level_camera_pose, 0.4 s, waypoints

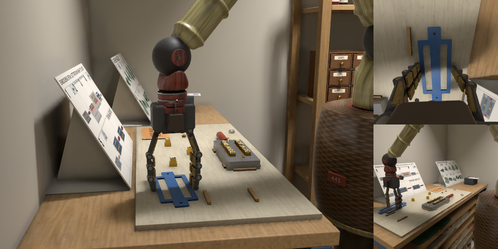R -32 327 858, 0 100 0, -98 0 -20, 79. Base. Camera 1197, 0 22 97, 100 1 0
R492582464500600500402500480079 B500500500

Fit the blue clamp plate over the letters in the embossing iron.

R492576465500600500402500480069
